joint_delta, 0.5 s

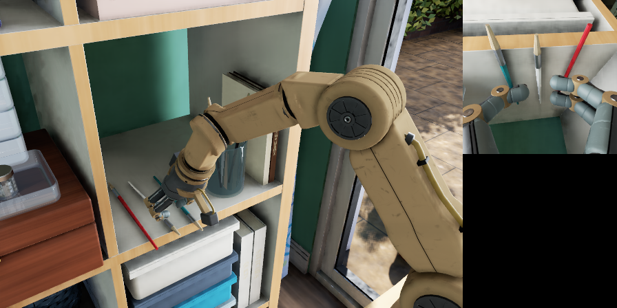R joints 71 30 94 -12 33 -80, 197 -414 42, 13 -45 -88, 99 9 10, 19, tips 0 -18 108, 10 16 109, -10 16 109. Torso joints 396. Camera 441 102 514, -50 -69 -53, -82 57 3

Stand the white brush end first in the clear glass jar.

R501578369473650443501t500499500i500499500m500500500
